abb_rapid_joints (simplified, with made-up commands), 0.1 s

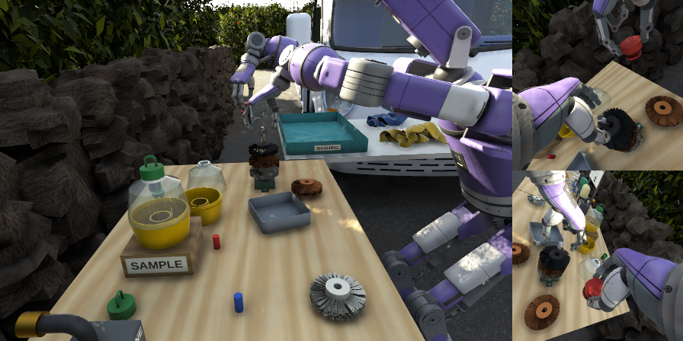R joints -41 137 96 43 114 -86 -50, 646 -324 258, 0 0 -100, 60 80 0, 37, tips 14 19 124, 23 71 125, 5 71 125, -10 43 56. L joints 138 -7 -88 64 71 -78 62, 595 -172 212, -1 0 -100, -98 20 1, 57, tips 15 -11 124, 23 -83 126, 6 -83 125, -10 -40 66. Torso joints 310. Base. Camera 651 820 466, -3 -92 -38, -100 5 -5
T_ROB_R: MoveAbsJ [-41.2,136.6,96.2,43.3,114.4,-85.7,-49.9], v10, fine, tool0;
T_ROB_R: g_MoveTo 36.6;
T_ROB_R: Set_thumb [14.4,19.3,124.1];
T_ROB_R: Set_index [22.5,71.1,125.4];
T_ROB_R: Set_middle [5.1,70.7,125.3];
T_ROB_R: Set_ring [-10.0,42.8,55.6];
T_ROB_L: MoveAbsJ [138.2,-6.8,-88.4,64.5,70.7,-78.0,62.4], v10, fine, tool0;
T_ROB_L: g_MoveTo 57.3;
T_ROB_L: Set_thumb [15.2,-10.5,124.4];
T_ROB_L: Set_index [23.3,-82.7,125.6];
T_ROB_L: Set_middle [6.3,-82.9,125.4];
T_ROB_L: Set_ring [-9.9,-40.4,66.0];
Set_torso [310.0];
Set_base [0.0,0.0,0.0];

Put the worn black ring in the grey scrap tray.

T_ROB_R: g_MoveTo 21.9;
T_ROB_R: Set_thumb [17.5,61.3,108.1];
T_ROB_R: Set_index [20.4,47.1,118.4];
T_ROB_R: Set_middle [5.0,49.0,116.9];
T_ROB_R: Set_ring [-10.0,42.9,55.6];
T_ROB_L: MoveAbsJ [134.6,-6.1,-90.3,67.3,67.3,-75.9,65.4], v300, fine, tool0;
T_ROB_L: g_MoveTo 57.2;
T_ROB_L: Set_thumb [15.3,-10.6,124.4];
T_ROB_L: Set_index [23.3,-82.6,125.6];
T_ROB_L: Set_middle [6.3,-83.3,125.4];
T_ROB_L: Set_ring [-9.9,-40.4,66.1];
Set_base [0.1,0.1,0.0];
